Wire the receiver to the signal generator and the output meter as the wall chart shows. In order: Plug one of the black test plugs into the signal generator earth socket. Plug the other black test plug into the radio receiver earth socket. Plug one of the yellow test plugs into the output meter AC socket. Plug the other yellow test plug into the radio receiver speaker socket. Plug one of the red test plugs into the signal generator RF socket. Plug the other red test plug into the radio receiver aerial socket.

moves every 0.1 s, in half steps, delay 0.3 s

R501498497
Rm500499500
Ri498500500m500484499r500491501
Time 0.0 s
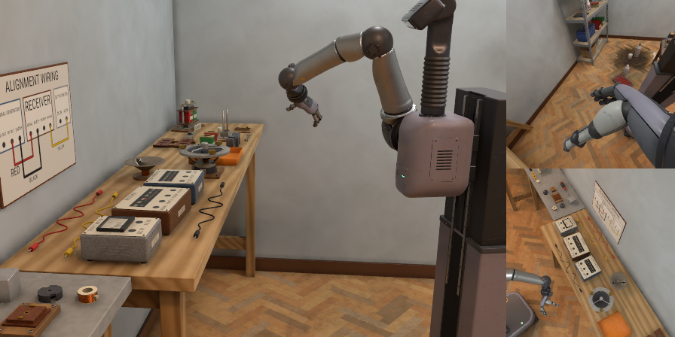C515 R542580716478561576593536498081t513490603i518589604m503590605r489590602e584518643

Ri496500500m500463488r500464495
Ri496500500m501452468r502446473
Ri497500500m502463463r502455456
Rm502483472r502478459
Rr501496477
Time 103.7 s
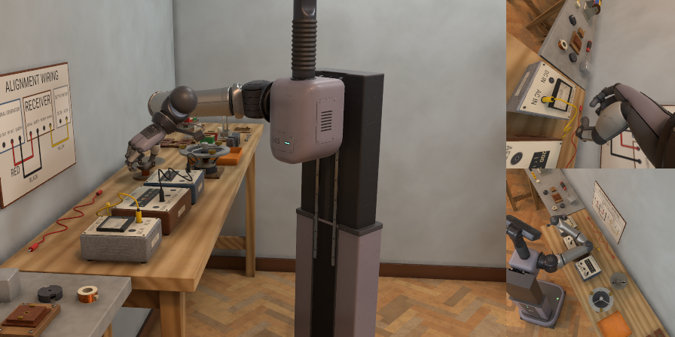C515 R427590585468592522437496423013t514521591i514557591m506537562r492534555e435563665

R428506624506528508500
R427506625503532505500
R427506625500534500500
R427508625496536498500
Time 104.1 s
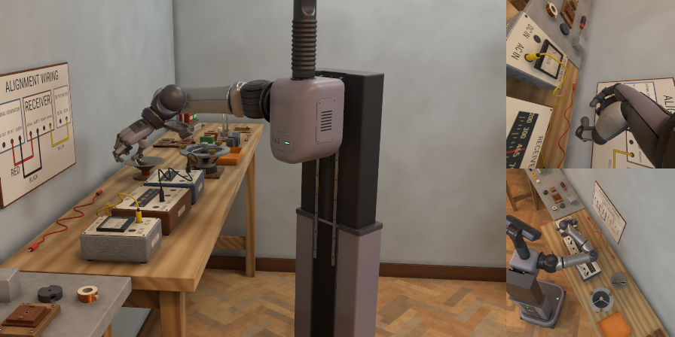C515 R416591605465589529428495431013t514521591i514557591m506537562r492534555e441562684

R429520621494538494500
R431538617490540492500
R439566603489540491500
R446592586486538490500
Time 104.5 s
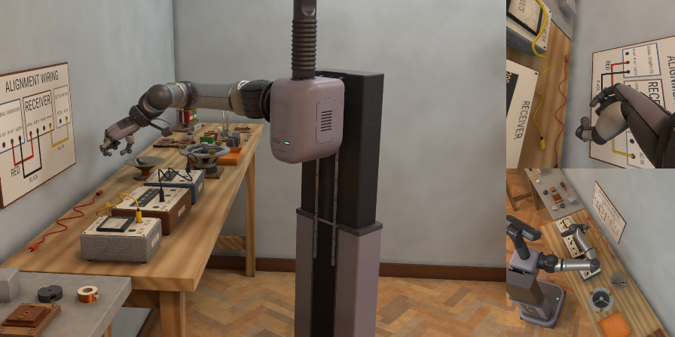C515 R404592626472590534416495446013t514521591i514557591m506537562r492534555e449559698

R458614566485536488500
R468624550483532489500
R480616535486524490500
R488598522491516494500
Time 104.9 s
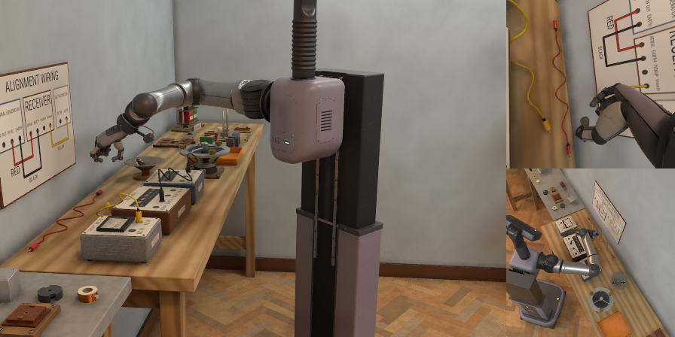C515 R394605641485594532406497466013t514521591i514557591m506537562r492534555e454559704

R496564512
R499536506
hold
hold
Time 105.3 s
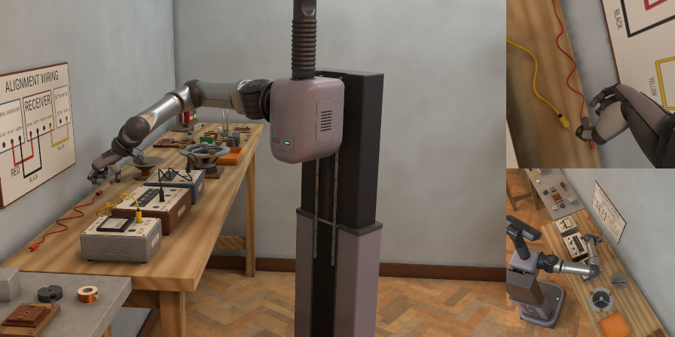C515 R392622646493596528403500477013t514521591i514557591m506537562r492534555e454561703

hold
hold
R502520503503500501500
R503544508504500499500
R502566513507500500500
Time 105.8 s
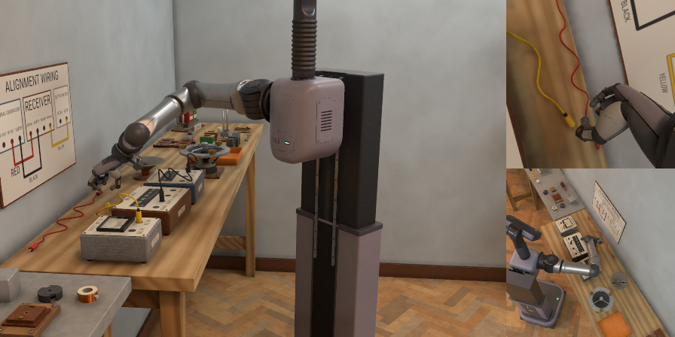C515 R392624646493596527403499477013t514521591i514557591m506537562r492534555e453561703

R501572516
R501564516
R500550514503498501500
R501530509
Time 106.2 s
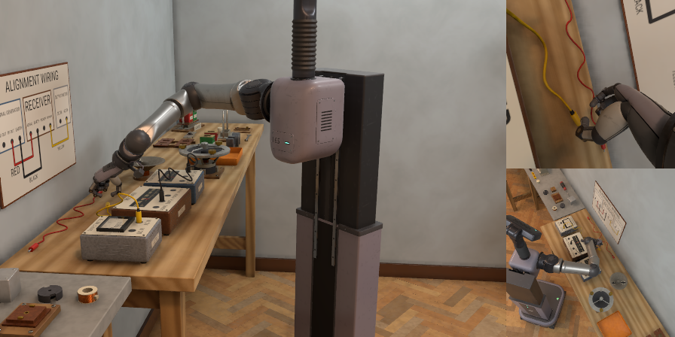C515 R392633648493595530403500477013t514521591i514557591m506537562r492534555e452563702

R501514504
hold
Rt501504500i500496501
Rt501505500
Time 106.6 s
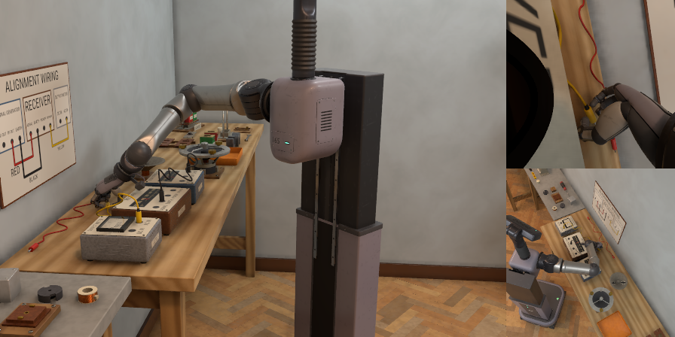C515 R391639650493595531403500476013t514521591i514557591m506537562r492534555e452564701

Ri501496501
Ri500495500
Ri501495500
Rt500501500i501495500
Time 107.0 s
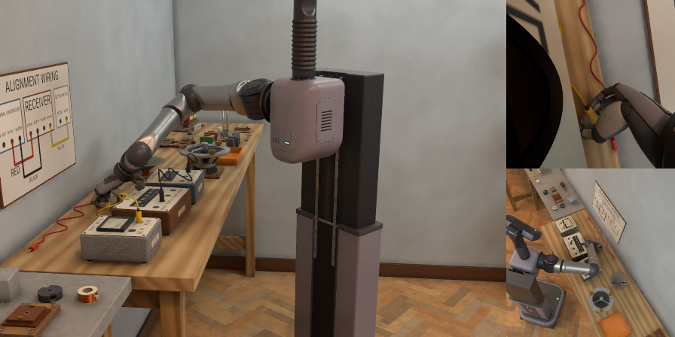C515 R391639650492595531403500476007t514525591i515554592m506537562r492534555e452564701

Rt500502500i501495500
Rt500498500i499500500
Rt500504498i500496498r500500499
Rt501509495i502491495m500500497r500500497
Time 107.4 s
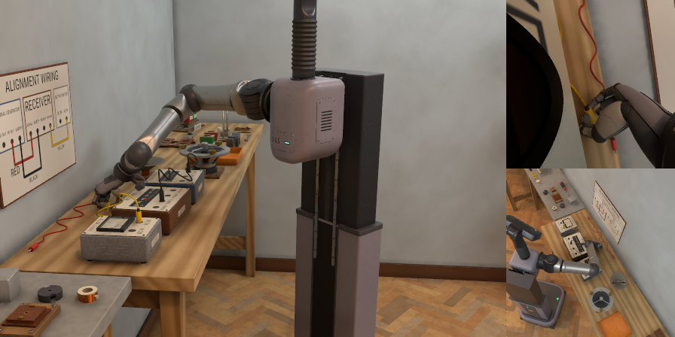C515 R391639650492595531403500476004t515527591i515550592m506537562r492534555e452564701

Rt502514493i503488493
Rt502510495i502491495
Rt501508497i501492496m500500497r500500498
Rt500503499i501496498r500500498
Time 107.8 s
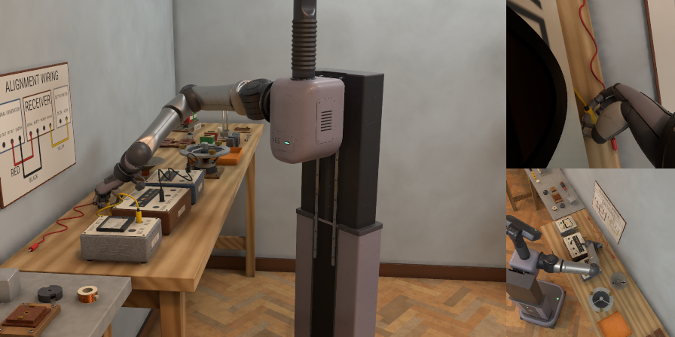C515 R391640650493595531403500476002t515528589i516548591m506537560r492534553e452564701

Rm500500497r500500498
Rm500500497r500500498
Rt501506498i501494498r500500498
R502486499497504499500m500500498r500501498
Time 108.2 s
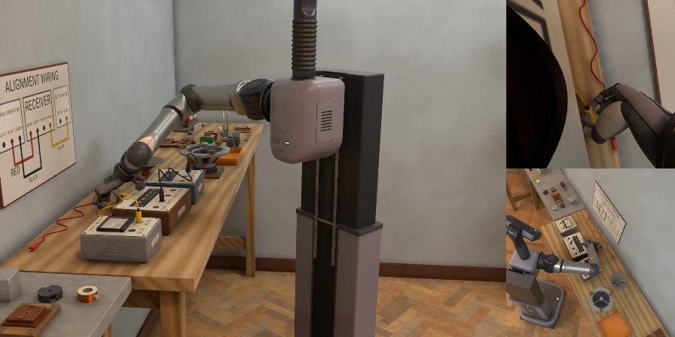C515 R391639650493595531403500476003t515527590i516548591m506537557r492534551e452564701

R500462500491508497500m500501498r500501498
R498434501482518490500
R498412504468532485500t500506498r500501499
R498402504460544476500r500501499
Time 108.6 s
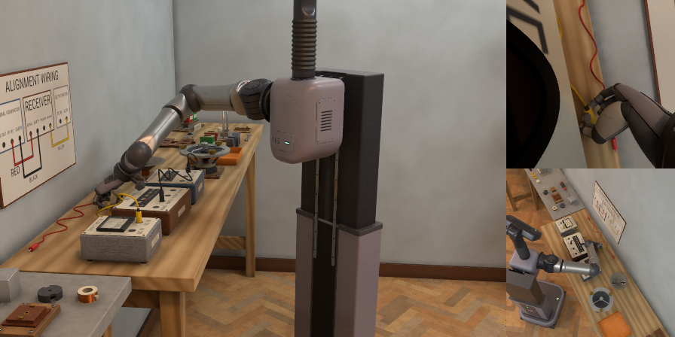C515 R391638650494595530402501478002t515527590i516548591m506537554r492535549e452563702

R496400505456554474500
R498402504460560472500
R498406504464564471500
R502408503472568473500
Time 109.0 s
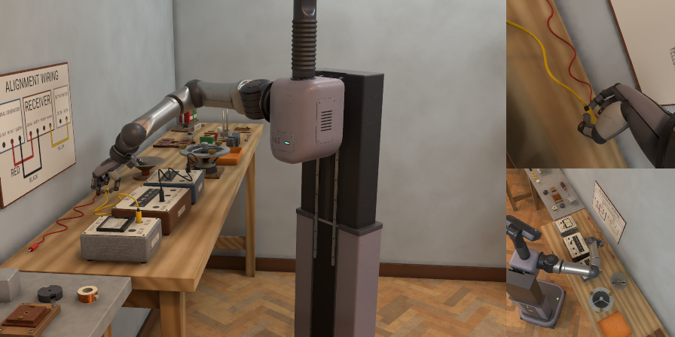C515 R391624651508599511400509498003t514528590i515548591m506538553r492536547e455560705

R506410501479570476500
R515412497488572479500
R527418494497574485500
R539428491504572492500t501507497i501493496
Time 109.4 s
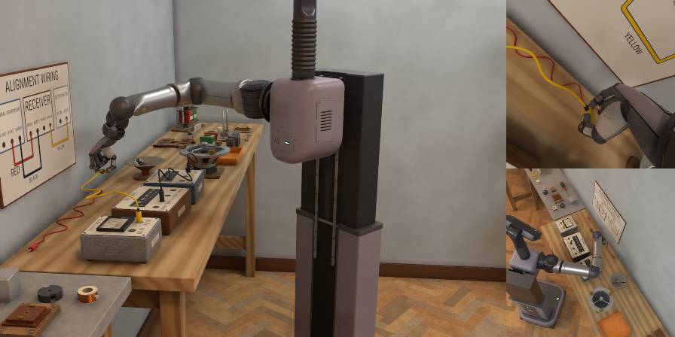C515 R392609651523596487409526531003t514528590i515548591m506538553r492536547e455558705

R546444489509564499500t501508497i501492496
R548460490511556505500t502510496i502491495
R547472491512548507500t502511495i502490494
R541480490511540509500t502510496
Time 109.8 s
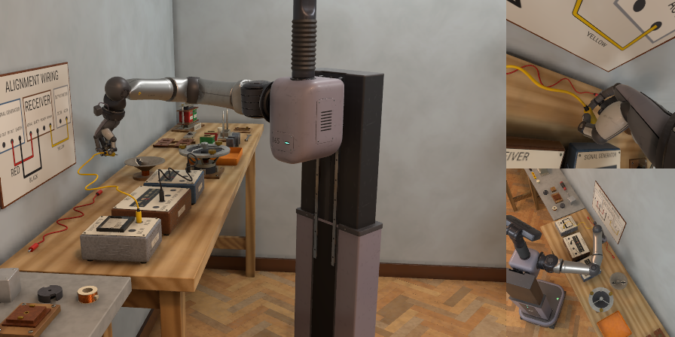C515 R397597649522595477430531564003t514528590i515548591m506538553r492536547e452557702

R537486490511534509500t501505498i501494497
R532492491509528511500
R531494492508524509500
R528496491508522509500
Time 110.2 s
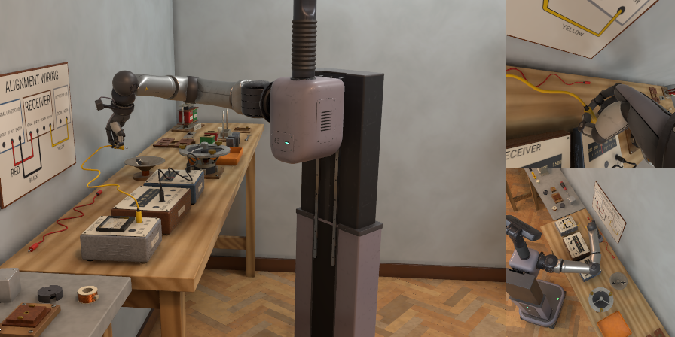C515 R403593648512597479446524581002t515528590i515548591m506538553r492536547e451557701

R525496491507520510500
R523498492507518510500
R523498492507518510500
R528498491509520513500e497468492
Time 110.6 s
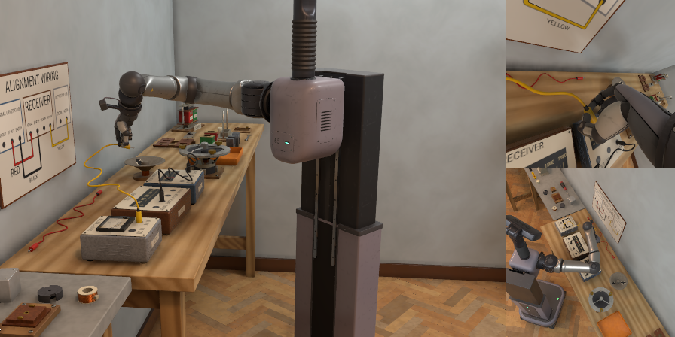C515 R407593647504598482456518588003t515528590i516548591m506538553r492536547e450557700

R532498491511524517500e497456492
R539498491512528521500e497436485
R542498491512532526500e497432481
R548498490514536532500e493424468
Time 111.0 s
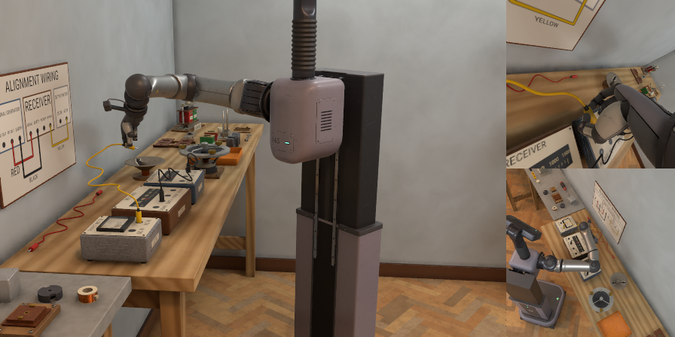C515 R411593646495599487465511593003t515528590i516548591m506538553r492536547e449553698

R553500489515538538500e489424454
R556500487516538542500e488418438
R559502485516536547500e487412422
R559504485516536549500t501507497i501493496e489410404
